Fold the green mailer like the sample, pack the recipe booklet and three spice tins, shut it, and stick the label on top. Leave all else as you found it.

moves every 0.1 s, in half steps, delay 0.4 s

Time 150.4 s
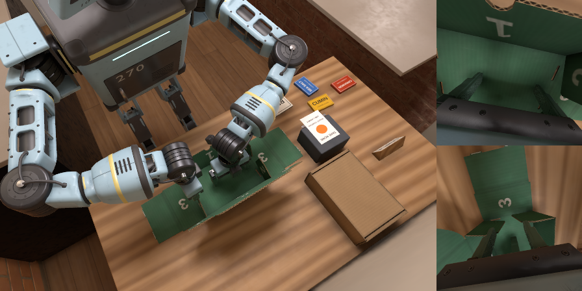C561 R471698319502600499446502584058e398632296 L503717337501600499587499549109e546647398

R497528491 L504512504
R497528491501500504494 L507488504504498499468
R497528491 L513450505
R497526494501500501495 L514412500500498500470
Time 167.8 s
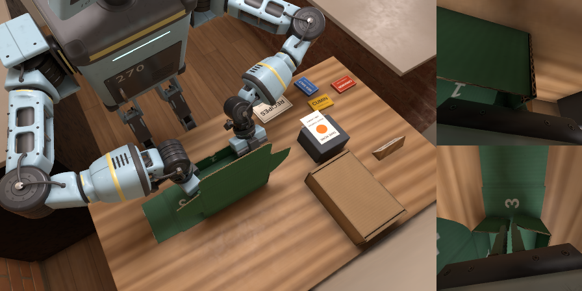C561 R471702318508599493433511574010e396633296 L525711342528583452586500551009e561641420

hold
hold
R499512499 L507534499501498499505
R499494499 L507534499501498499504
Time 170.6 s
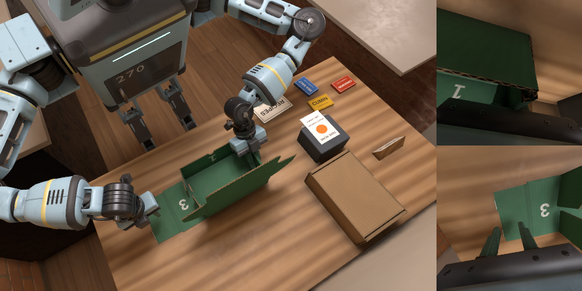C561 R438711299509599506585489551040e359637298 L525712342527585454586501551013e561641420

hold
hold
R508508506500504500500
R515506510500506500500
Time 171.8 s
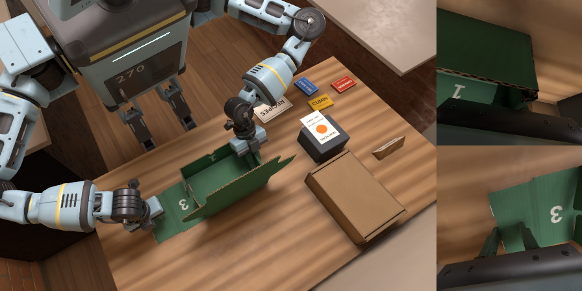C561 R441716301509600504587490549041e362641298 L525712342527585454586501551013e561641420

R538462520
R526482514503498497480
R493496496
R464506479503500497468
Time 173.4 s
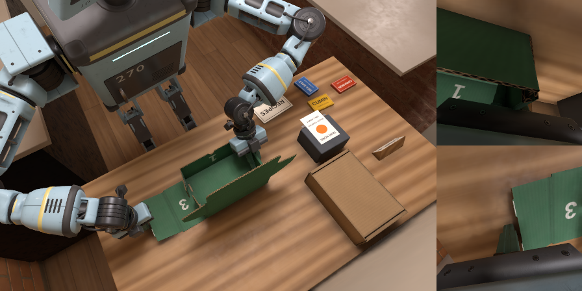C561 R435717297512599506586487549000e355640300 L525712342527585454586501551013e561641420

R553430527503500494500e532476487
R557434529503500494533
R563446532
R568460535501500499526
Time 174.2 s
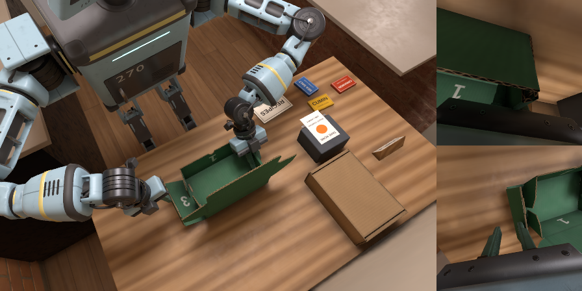C561 R456689309520597511585477548049e368633296 L525712342527585454586501552013e561641420

R547544524494500511500
R533550518492500515490
R515546508487500518500
R501536499481500518485
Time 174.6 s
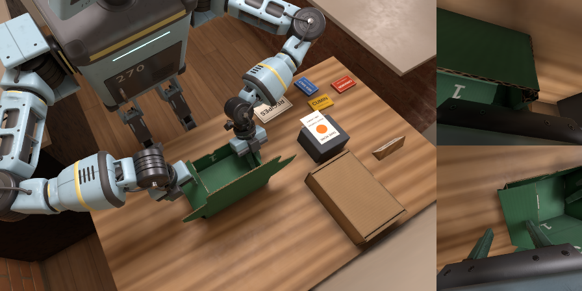C561 R472692318515599508586483548076e387633295 L525712342527585454586501552013e561641420

R502534493477500508500
R507536490475500493493
R513538488472500485500e507508502
R515536486471500483494
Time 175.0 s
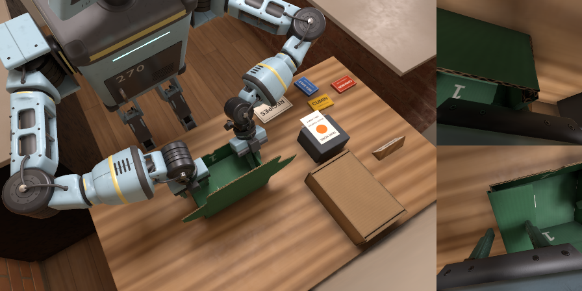C561 R474700320504600499587497549052e399636297 L525712342527585454586500552013e561641420

R513530485468500483500
R509524481467500482488
R504518477467500482500
R502518479471500483484
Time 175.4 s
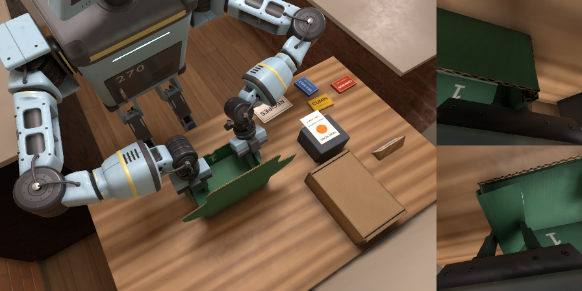C561 R477708318514596476587500549040e402638298 L525712342527585454586501552013e561641420

R498516480479500489500
R496516487490502495490
R495516489496502498491
R496516490
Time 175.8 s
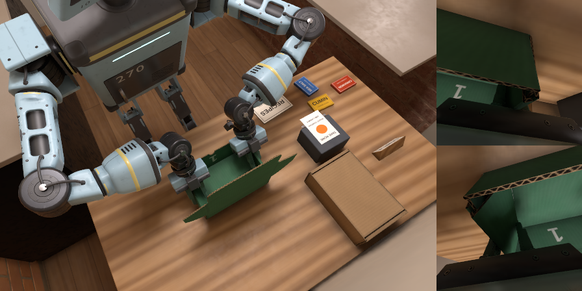C561 R477710314525587457587499550020e400641298 L525712342527585454586500552014e561641420

R497518491
R499518493e504500502
R499522493500502503497
R499526493
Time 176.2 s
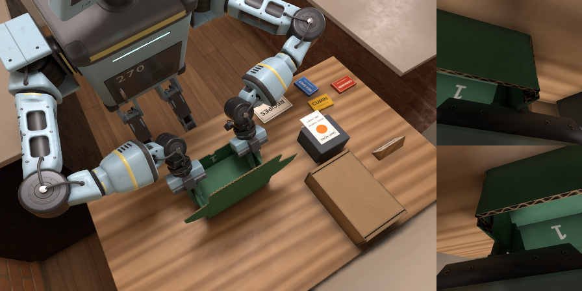C561 R476710313528584453587499550010e399642298 L525712342528584454585500552013e561641420

R499534493
R499540493503502503500
R497540494
hold
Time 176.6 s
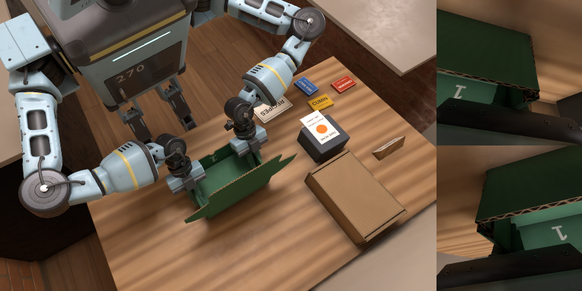C561 R476711313528583452587499550009e400641298 L525712342528584454585500552013e561641420

hold
hold
hold
hold
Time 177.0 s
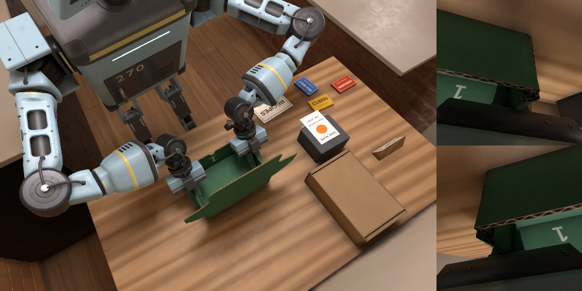C561 R476712313529583452586499550009e400642298 L525712342528584454585500552013e561641420

hold
L504514499499500499496
R497536494503502503504 L504510499
R496534493 L503508497497500497500
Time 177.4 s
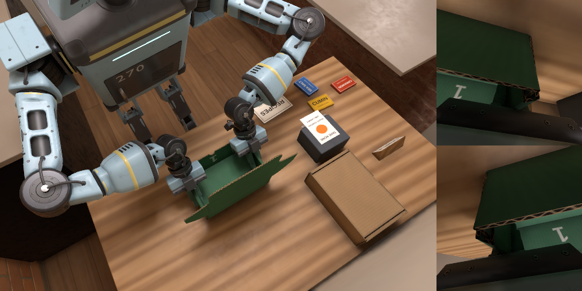C561 R476712313528583452587499550009e400642298 L525712342528585454585500552013e561641420

hold
L504514499
R496526487 L504520499
R496526487494502500497 L504526499
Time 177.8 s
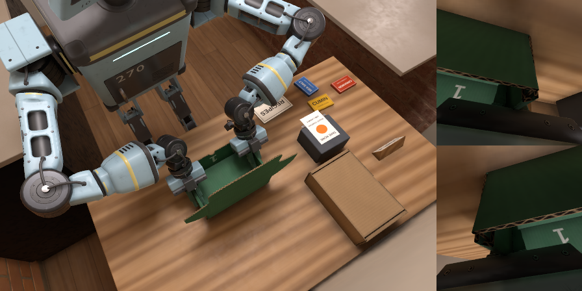C561 R476713313527585454587499550013e400642298 L525712343528585455585500552011e561641420

R496528487 L504532499e497512500
L506534500
R496530487 L506536500
hold
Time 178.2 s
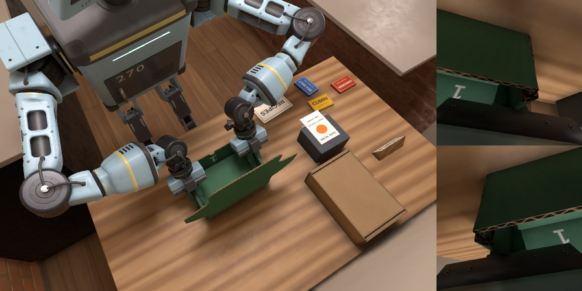C561 R476713313528585455587499550011e399642298 L525712343528585454585500552011e561641420

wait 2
R496522487494502503505 L507524499499500496505
R495514488493502504500 L508514500
R496508487491502505500 L511510500497500494500
R496508487 L513508502499500493500
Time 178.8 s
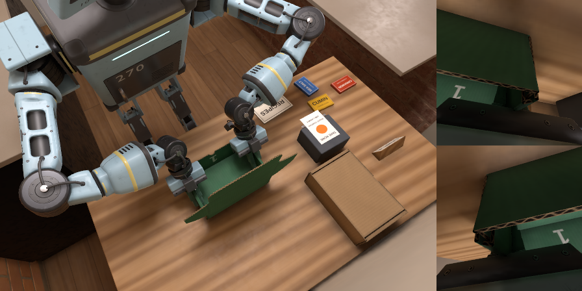C561 R476713313528585455587498550011e399642298 L525712343528585455585500552011e561640419

R496508487 L513508502
R495512489 L511512500
R493518487496502501500 L510518502
R492524488 L511524503
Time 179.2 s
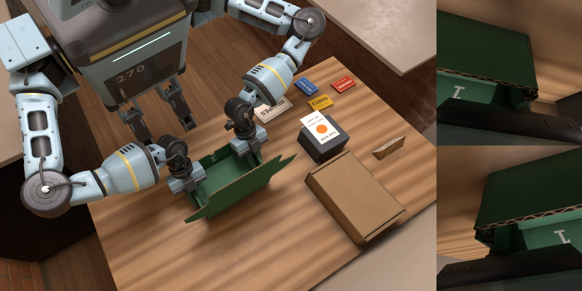C561 R475713313525585454587502550016e400642299 L526712343529585456585498552016e561640419

R492530488496500504500 L511530503
R491536487 L511534503
R491538487 L511536503
hold
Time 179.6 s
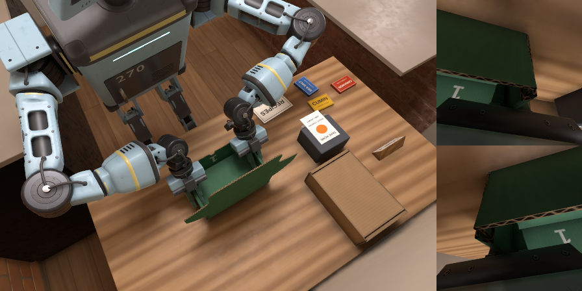C561 R475713313525584453587502550016e400642299 L526712343530584455585498553016e560640419

R491536487
R491536487494502503500 L513534502
hold
hold
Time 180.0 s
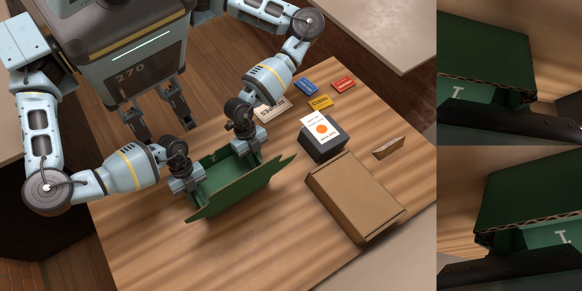C561 R475713313525585453587502550016e400643299 L526712343529585456585498553016e560641419

R496522490494502500500 L510520499494500497500
R502512493496502496497e500502500 L504510496493500498497
R504504493 L503502494
R504500493496502496495 L503500494492502497495e501500504
L503500494
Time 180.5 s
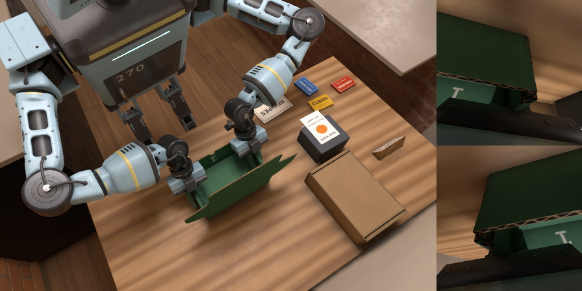C561 R475713313525585454587502550016e400643299 L526713343528586457585498553016e560641419

R503504494496502498497 L502504496496500498497
R500508497 L501508499
R500514497 L501514499
R499522496496502501500 L501522499
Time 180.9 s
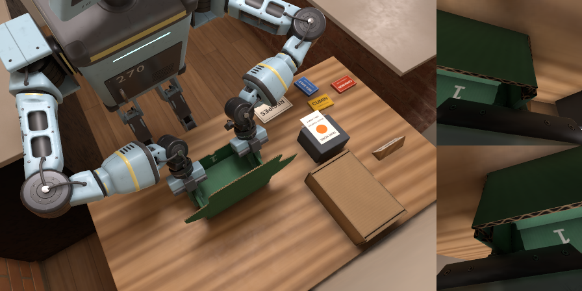C561 R476713313527585454587499549010e400642298 L526712343528585455585500552010e561640420

R497528494 L503530500
R496532496496502501500 L503534500497500497500
R495536494 L503538500
hold
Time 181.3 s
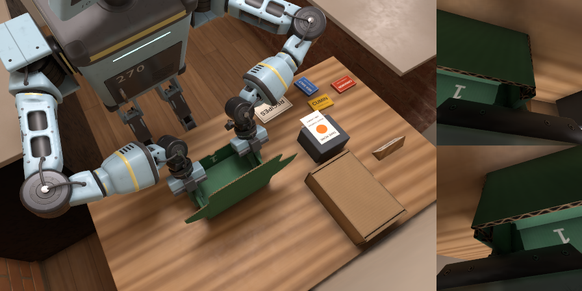C561 R476713313527585454587499550009e400642298 L526712342528585454585500552009e561640420

hold
hold
hold
R495536494496502501504 L504538502499500499504
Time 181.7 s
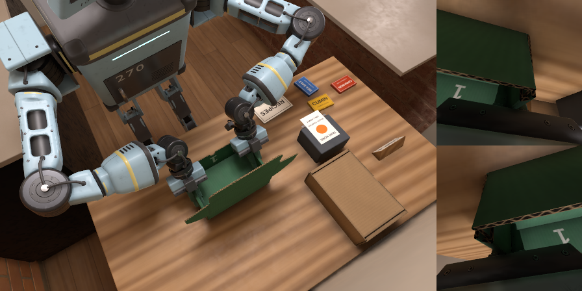C561 R476713313527584454587500550009e400642299 L526712342528584454585500552009e561641420

hold
hold
L507532502
R495530491
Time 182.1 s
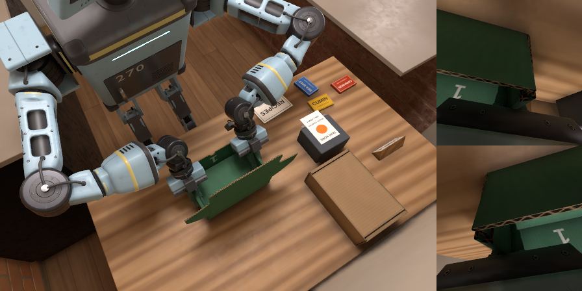C561 R476713313527584454587500550009e400642299 L526712342528584454585500552009e561641420

R495532491 L510532502
hold
R495534491 L510534502
hold
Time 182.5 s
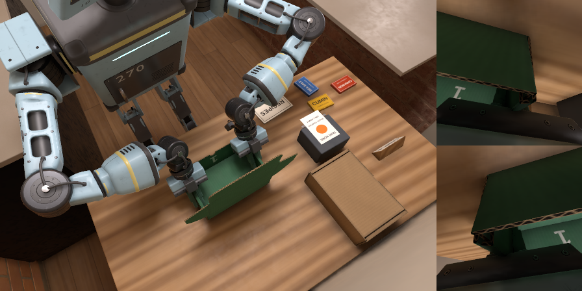C561 R476713313526585455587500550013e400643299 L525713342527585455585501552013e561641420

hold
R495526491493502498505 L508532500
R496518493493502498512 L508530500
R500500494 L508526500
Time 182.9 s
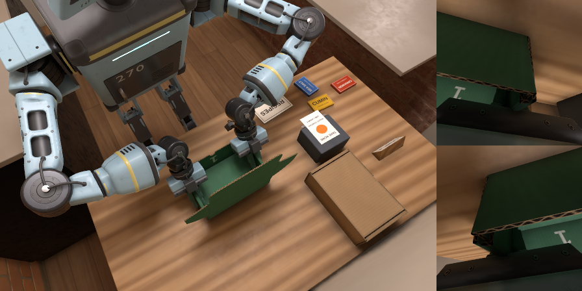C561 R476714313526585455587500550013e400643299 L525713342527585455585500552013e561641420

R503482497493500496504e503488497 L508524500
R504458502e502474496 L508524500
R501444504e499470496
R500452503e499474496
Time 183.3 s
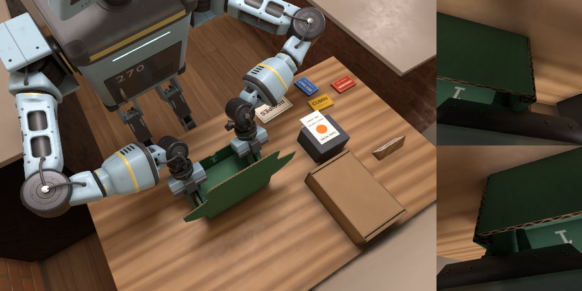C561 R475713313525586455587500549025e400643299 L525713343527586456586500552013e561641420

R500468503
R500484500
hold
hold
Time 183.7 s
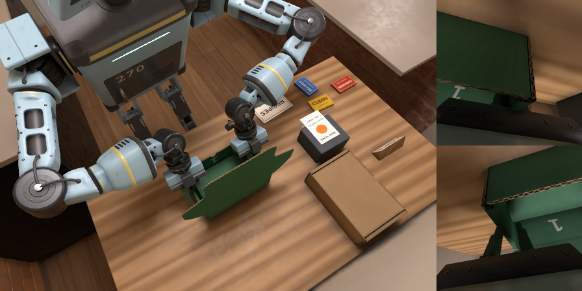C561 R475703314527584453587499549029e400637297 L526713342527585455585500552013e561641420

hold
hold
R503504500
R503506503
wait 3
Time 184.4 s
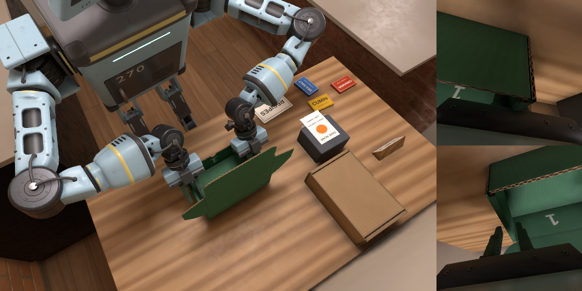C561 R475701314527584452587500549029e399636297 L526713342527585455585500552013e561641420

L507526502497500497509
hold
hold
hold
hold
